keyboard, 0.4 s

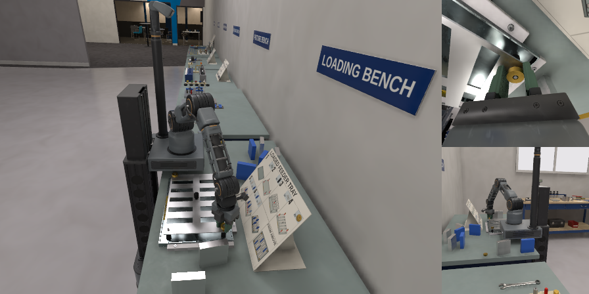R 46 715 683, 0 100 0, 77 0 -64, 29. Base. Camera 779, 2 47 88, 100 -4 0

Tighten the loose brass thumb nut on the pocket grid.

> d1 w1 e48 x29
